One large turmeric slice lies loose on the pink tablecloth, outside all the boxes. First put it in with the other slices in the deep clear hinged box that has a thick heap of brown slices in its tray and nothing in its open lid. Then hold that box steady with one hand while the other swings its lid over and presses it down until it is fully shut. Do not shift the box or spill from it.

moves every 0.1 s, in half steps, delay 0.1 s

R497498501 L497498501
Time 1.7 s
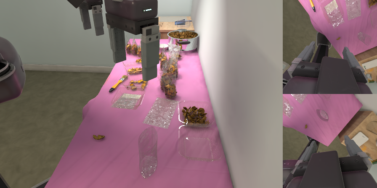C533 R498543344500600500559500419094e438454354 L459550436501600500559500420094e397460436

R497500501 L497502501
R496508500e500510500 L496510500e500510500
R496520500e500522500 L496520500e500522500
R497530501e500534500 L496528498e498534499
R497538501e500542500 L498538499e500542500
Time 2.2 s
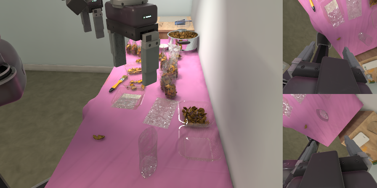C533 R498547344500600500559500419094e438456354 L459554436501600500559500420094e398462436

R497548501e503546499 L497548501e503548499
R498554499e504548500 L497556501e504548500
R498550499e503546499 L497550501e503546499
R496542500e500544500 L496544500e500544500
R496538500e498542499 L496538500e498542499
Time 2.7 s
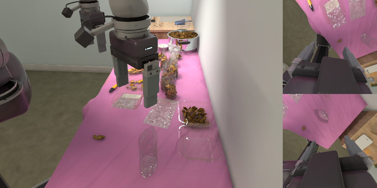C533 R498560344500600500559500419094e439468354 L459567436501600500559500420094e398474436

R496540500e500544500 L496542500e500544500
R497542501e500544500 L497542501e502544501
R497540501e500544500 L498542499e500544500
R497540501e500542500 L498540499e500544500
R496542500e500544500 L497542501e500544500
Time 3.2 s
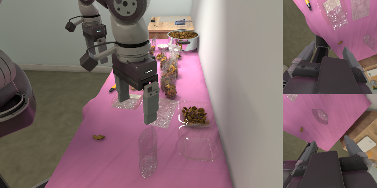C533 R498571344500600500559500419094e438479354 L459578436501600500559500420094e398485436

R497540501e500544500 L497540501e500542500
R498538499e500542500 L497540501e500542500
R498540499e500542500 L497540501e500542500
R496540500e500542500 L497540501e500542500
R497538501e500542500 L496540498e500542500
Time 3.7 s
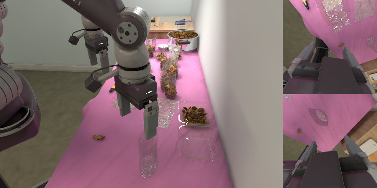C533 R498582344500600500559500419094e438490354 L459589436501600500559500420094e398497436

R497538501e500542500 L496540498e500542500
R497538501e500542500 L497538501e500542500
R497540501e500542500 L497540501e500542500
R497540501e500542500 L497540501e500542500
R498534499e498540499 L497534501e498540499
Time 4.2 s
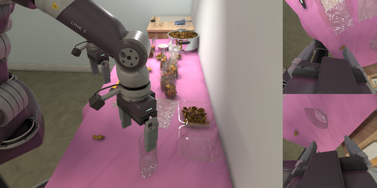C533 R498593344500600500559500419094e438501354 L459600436501600500559500420094e398508436

R496526498e496538500 L497526501e496538500
R496516500e496526500 L498516499e496526500
R497504501
hold
hold
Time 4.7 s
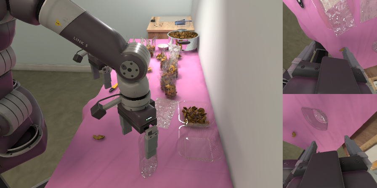C533 R498598344500600500559500419094e437509354 L459605436501600500559500420094e397515436

hold
hold
R481510520500508500496 L505502509498490495492
R465522542500518500488 L515506515496478490478
R447534567498530499500 L525510523495468485500
R435542584500538500492 L532510528494460482486
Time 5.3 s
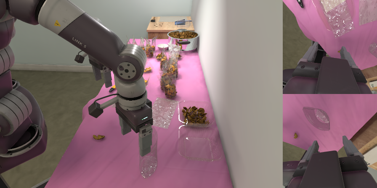C533 R495601348500600500554500416082e436508356 L461606438504600499565497424072e398515437

R429546590500540500500 L536510528493458480500
R427546589501540498492 L536510528491458479487
R425548593503540499500 L535512530491456479500
R426548591502540501492 L535510531493456480486
R429552588502538501500 L536510532493456480500
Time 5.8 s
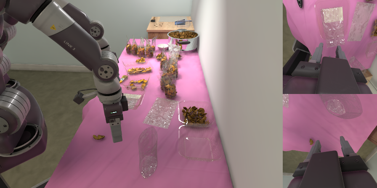C533 R477613371501600499521499402066e428507363 L470609445521598496586480454045e399517441

R433556585502534501500 L538510533493456480486
R443556572504526500500 L536510532493456480500
R450558559504518502500 L535510530494456478491
R461564549504510502500 L534508529493458480500
R469566539 L530506527494462482494
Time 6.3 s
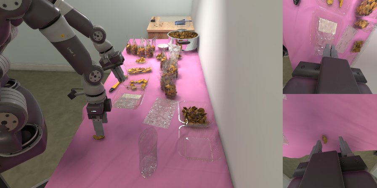C533 R462628391500600499494499400058e431511374 L480613453538593502592463492006e402520444

R475556529503502499500 L523504522495472485500
R481542520 L515502515496480488500
R489522511 L506500507
R496506505
hold
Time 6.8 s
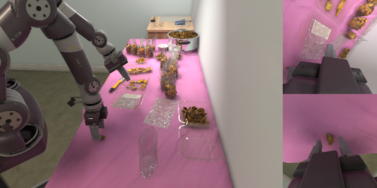C533 R457641398500600499492499400058e437519383 L486614458546588507587453514000e404522445

hold
hold
hold
hold
R498498499 L497496501
hold
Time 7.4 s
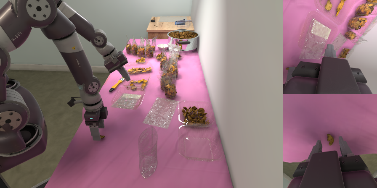C533 R457641398500600500492500400058e437519383 L486614458547588507587453514000e404522445

L498498499500498500500
hold
L498498499
R497500501
R496504500
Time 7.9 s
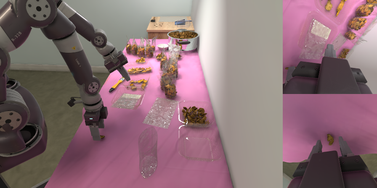C533 R457641398500600500492500400058e437519383 L486614458546588507587453515000e404522445

R496508498
R496508498
R494508498499502502500
R494508498
R496508498502502501500
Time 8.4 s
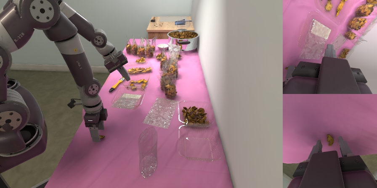C533 R456643398500600499491499400058e438520384 L486614458546588507587453515000e404522445

R496508498
R496508498
R497508501
R497508501
R498508499
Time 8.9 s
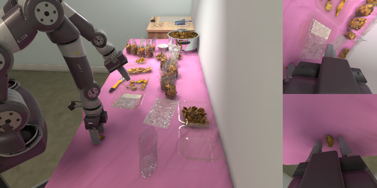C533 R456646398499600500490500400058e440522385 L486614458546588507587453515000e404522445

R498508499
R498506499
R498506499
R498498499
hold
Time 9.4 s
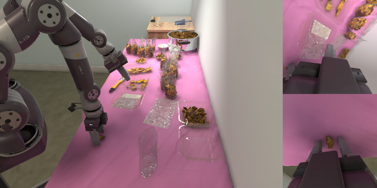C533 R456647398500600500490500400058e441523386 L486614458547588507587453515000e404521445

hold
hold
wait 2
R499498502
R499496502500500500497
hold
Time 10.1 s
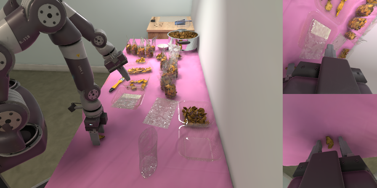C533 R456647398500600500490500400058e441523386 L486614458546588507587453515000e404522445

R498498499500500500497
hold
R498498499500500500497
R498498499
R498498499500500500497
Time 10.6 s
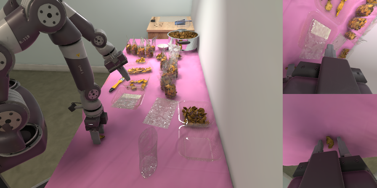C533 R456647398499600500491500400049e441523386 L486614458546588507587453515000e404522445

hold
R498498499501500498497
hold
R498500499500500500497
hold
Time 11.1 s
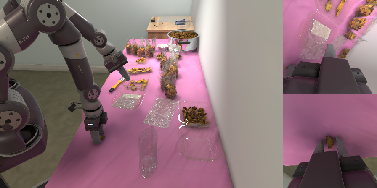C533 R456647397500600501491501400043e440523386 L486614458546588507587453515000e404522445

R499498502498500499497
hold
R498498499500500500497
hold
R498498499500500500497
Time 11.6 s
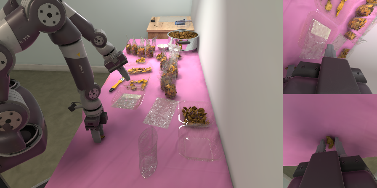C533 R456647398500600500491500400034e441523386 L486614458546588507587453515000e404522445

hold
R498498499500500500497
R498500499
R498500499500500500497
hold
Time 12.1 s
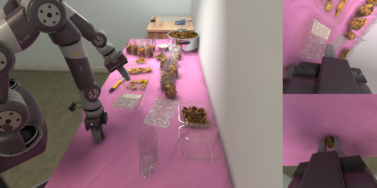C533 R456647398500600500490500400028e441523386 L486614458546588507587453515000e404522445

R497498501500500500497
hold
R498498499500500500497
hold
hold
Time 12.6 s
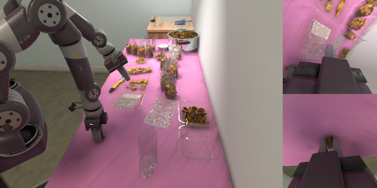C533 R456647398499600500490500400023e441523386 L486614458546588507587453515000e404522445

hold
R502474501501500498500
R509448504
R535426510500498496500
R564418518499496491500
R586418522500496489500
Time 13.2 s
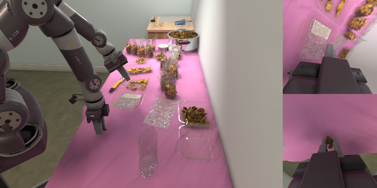C533 R459638398501600500491501400023e436517382 L486614458546588507587453515000e404522445

R596424524499494487500
R605440528500494485500
R613458529499492482500
R622474530499492480500
R625486532499492480500
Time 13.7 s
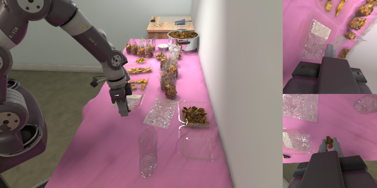C533 R487620406514599501498501400023e437514379 L486614458547588507587453515000e404522445

R623494533499492480500
R625496532500492478500
R625496532502492479500
R625496532501492481500
R623496533501494483500
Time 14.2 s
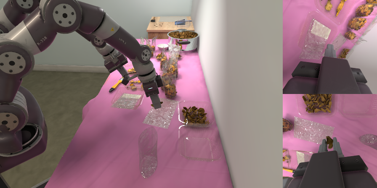C533 R520619414529596502505501400023e452523385 L486614458547588508587453515000e404521445

R623496533501494483500
R615500530501494483500
R604506525502496486500
R580516520501496487500
R556524516
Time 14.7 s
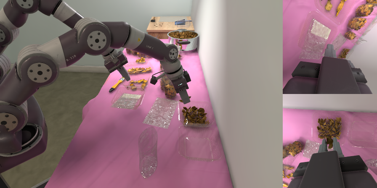C533 R549620421539592504509500400023e467540390 L486614458547588508587453515000e404521445

R539532511500498494500
R527540507
R519546506
R511548505
R507544503
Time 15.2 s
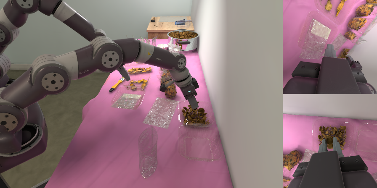C533 R557629424541591504511500401023e474555393 L486614458547588507587453515000e404521445

R506536500
R502520501501500498500
R500506500
hold
hold
hold
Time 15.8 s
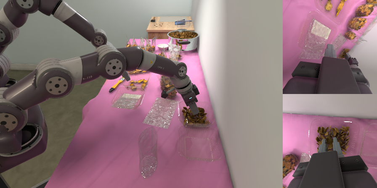C533 R559637424542591505511500401023e476562393 L486614458546588507587453515000e404521445

hold
R496496500
hold
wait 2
R496498498500500500517
hold
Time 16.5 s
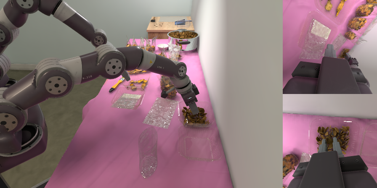C533 R559637424542591505511500401023e476561393 L486614458546588507587453515000e404521445

hold
R497496501
R497482501 L510504491500502496500
R498458499 L530512474500506489500
R499444482505502498500 L553524455502508484500
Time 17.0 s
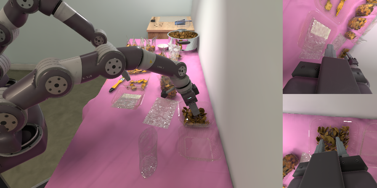C533 R559636424542591505511500401040e476561393 L487614457547588507587452515000e404522444

R501446451514508493500 L573532439503510477500
R502460416522512489497 L585536429501514472500
R502478395529516488500 L587536425501516472500
R502492384531518487500 L586536427501514472500
R504496380532518485500 L587536425501514470500
